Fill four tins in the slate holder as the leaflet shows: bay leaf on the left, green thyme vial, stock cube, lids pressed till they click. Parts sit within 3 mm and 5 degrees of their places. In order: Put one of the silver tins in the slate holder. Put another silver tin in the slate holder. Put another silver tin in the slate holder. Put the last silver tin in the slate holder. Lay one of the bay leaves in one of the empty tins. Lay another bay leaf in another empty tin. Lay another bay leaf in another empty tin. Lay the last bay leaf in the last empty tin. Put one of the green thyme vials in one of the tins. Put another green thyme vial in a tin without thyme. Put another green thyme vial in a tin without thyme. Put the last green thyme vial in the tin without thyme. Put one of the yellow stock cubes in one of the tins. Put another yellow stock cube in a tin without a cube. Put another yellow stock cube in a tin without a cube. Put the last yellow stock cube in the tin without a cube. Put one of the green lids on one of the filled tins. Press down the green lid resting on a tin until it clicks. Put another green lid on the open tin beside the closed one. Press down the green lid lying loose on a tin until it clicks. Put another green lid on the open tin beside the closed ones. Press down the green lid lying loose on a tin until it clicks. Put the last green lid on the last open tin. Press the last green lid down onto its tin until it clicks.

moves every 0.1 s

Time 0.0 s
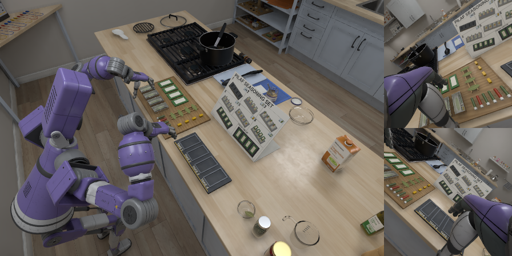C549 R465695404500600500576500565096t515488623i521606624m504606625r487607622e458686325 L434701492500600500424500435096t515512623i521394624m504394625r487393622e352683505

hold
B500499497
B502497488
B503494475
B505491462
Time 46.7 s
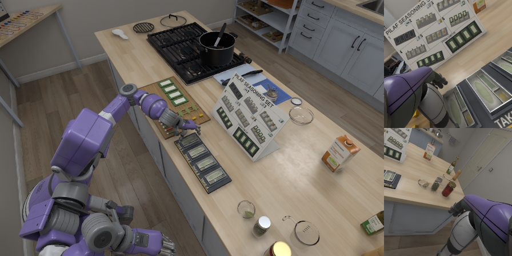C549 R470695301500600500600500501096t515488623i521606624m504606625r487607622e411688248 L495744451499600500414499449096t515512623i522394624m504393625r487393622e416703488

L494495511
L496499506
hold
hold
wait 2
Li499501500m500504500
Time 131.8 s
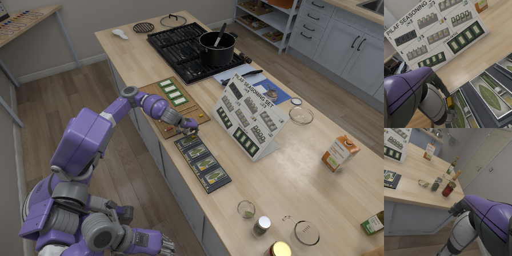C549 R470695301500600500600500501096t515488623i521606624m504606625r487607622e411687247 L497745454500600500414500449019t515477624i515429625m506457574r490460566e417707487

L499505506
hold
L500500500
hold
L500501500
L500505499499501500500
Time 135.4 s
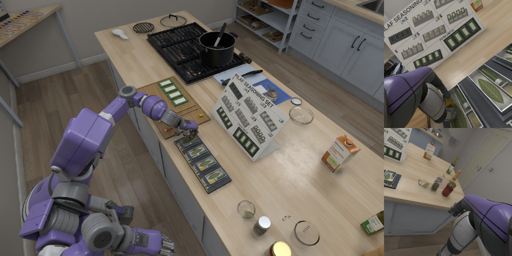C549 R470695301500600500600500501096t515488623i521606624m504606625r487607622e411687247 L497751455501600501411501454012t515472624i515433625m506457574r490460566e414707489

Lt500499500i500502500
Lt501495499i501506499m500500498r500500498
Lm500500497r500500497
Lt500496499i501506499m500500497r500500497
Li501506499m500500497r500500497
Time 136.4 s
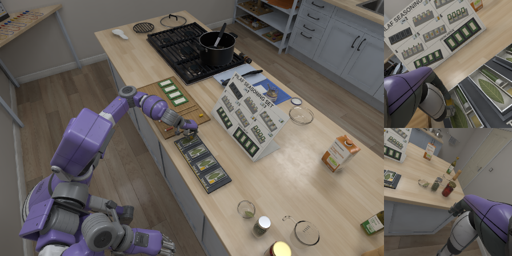C549 R470695301500600500600500501096t515488623i521606624m504606625r487607622e411687247 L497750454500600500411501454006t515467623i516437625m506457568r490459561e414707488

L499496499500504500500t500508501i500496500m500502504r500501506
L500496498499508500500i500495501m500501503
L501497497499511500500i499497501m500500502
L502498497500512500500
L501499497500508500500m500499501
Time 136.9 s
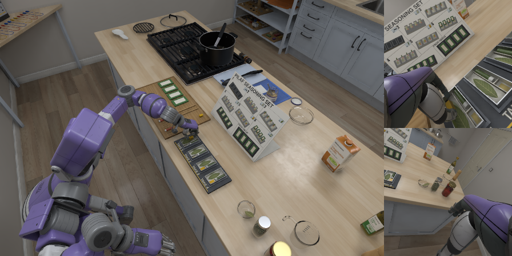C549 R470695301500600500600500501096t515488623i521606624m504606625r487607622e411687247 L498748453500600500405500467015t515474624i515431626m506458572r490460566e412707489

L501500499500503500500m500499501
L500500500m500499501
L500500500m500499501
Lm500499501
hold
L500502500
L500506500
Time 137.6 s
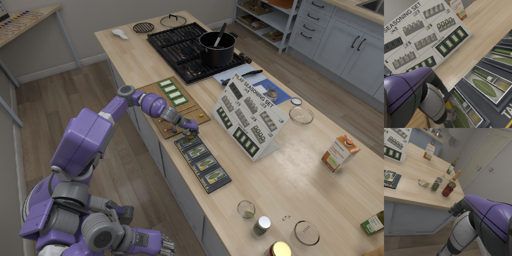C549 R470695301500600500600500501096t515488623i521606624m504606625r487607622e411687247 L498749453500600500405500470016t515475624i515431626m507457574r490460566e412707489

L500508500
L500507500500499500500
L499504501500497500500
L498502502500494500500
L498501502500493500500
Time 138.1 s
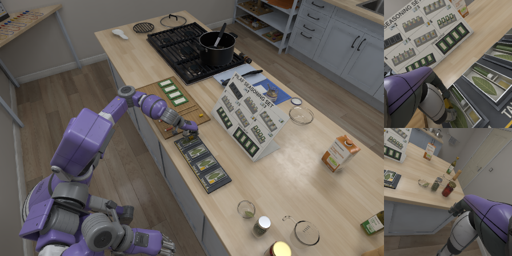C549 R470695301500600500600500501096t515488623i521606624m504606625r487607622e411687247 L497751454500600500406500466016t515475624i515431626m507457574r490460566e412708489

L499500502500492500500
L499500502500493500500t500495500i500502500
L500500501
hold
Li501504499
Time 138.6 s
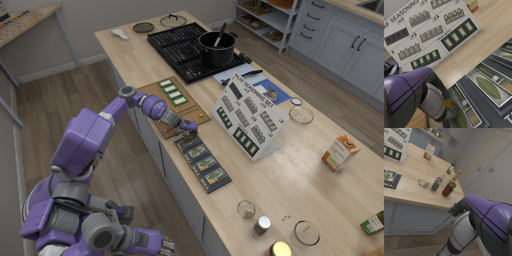C549 R470695301500600500600500501096t515488623i521606624m504606625r487607622e411687247 L497751454500600500409500458011t515470624i515432626m507457574r490460566e413708489

Lt500495498i501508498m500500498r500499498
Lm500500497r500500497
Li500505499m500500497
Lm500500497r500500497
Lm500500497r500500497
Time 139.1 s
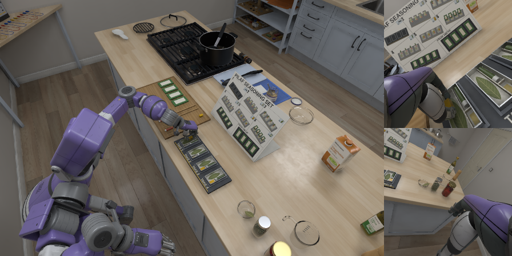C549 R470695301500600500600500501096t515488623i521606624m504606625r487607622e411687247 L497751454500600500409500458010t515470624i515435625m507456570r490460563e413708489

L500499500m500500497
L500497500m500500497r500499498
L500494500
L500491499
L499487496500500501500
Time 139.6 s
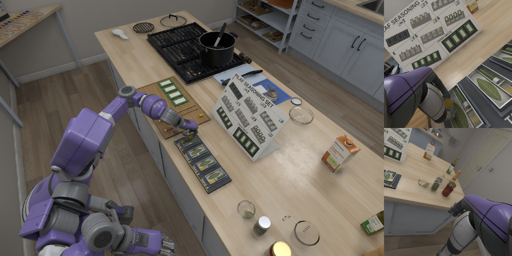C549 R470695301500600500600500501096t515488623i521606624m504606625r487607622e411687247 L497749454500600500409500458010t515470624i515435625m507456566r490459560e413707489

L498483493
L494485485
L488492474500499501500e511494495
L487499472500499502500
L491504479
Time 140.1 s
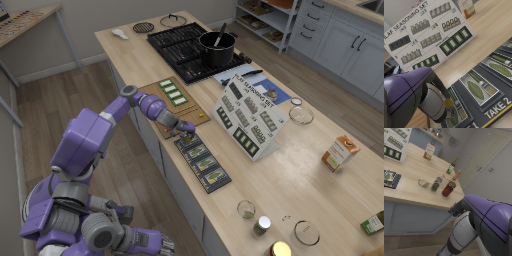C549 R470695301500600500600500501096t515488623i521606624m504606625r487607622e411687247 L494744446499600500410499457010t515470624i515435625m507456566r490459560e417705487

L495506488
hold
hold
L500500500
hold
L500502500
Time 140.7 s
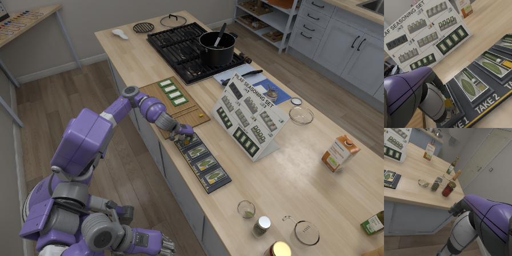C549 R470695301500600500600500501096t515488623i521606624m504606625r487607622e411687247 L492745442498600500410498457010t515470624i515435625m507456566r490459560e419706486

L499506500
L499508500500501500500
L499506500
L500504500t500498500i500503500
L500503500t501500500i500501500
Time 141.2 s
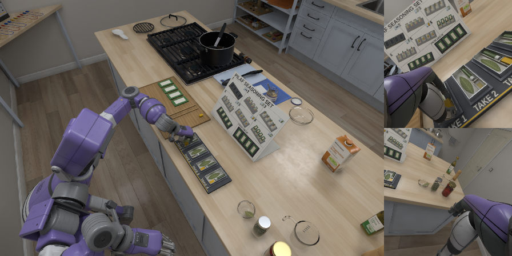C549 R470695301500600500600500501096t515488623i521606624m504606625r487607622e411687247 L491748442498600500409498458010t515471624i515434626m507456566r490459560e418707487

L500503500t500501500i500499500
Lt500501500i500498500
Lt500502500i500497500
Lt500502500
hold
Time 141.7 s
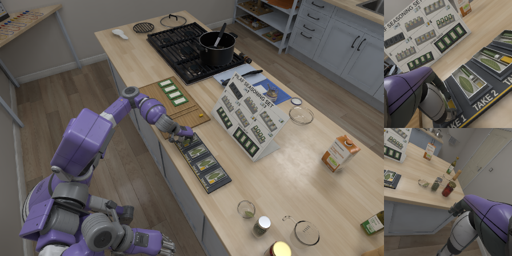C549 R470695301500600500600500501096t515488623i521606624m504606625r487607622e411687247 L491749442498600500409498458014t515473624i515431626m507456566r490459560e418707487

hold
L501495509500497499500t500498500i501504499m499500508r500501506
L501492518500495499500t500495499i501507498m499500505r500501504
L501496521500494499500t500500501i500501500m500500506r500501505
L501502518500494499500t500499500i500501500m500500502r500500502
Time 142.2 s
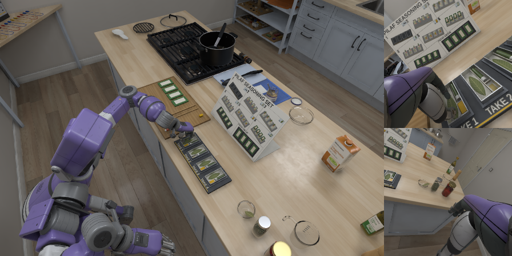C549 R470695301500600500600500501096t515488623i521606624m504606625r487607622e411687247 L492747447499600500412499452010t515471624i516435624m506457572r490460564e415706488

L501503511t500497500i500503500m500500499r500499498
L500501504t500502500i500499500m500499501r500500501
hold
Li499497501m500500502
L500501500
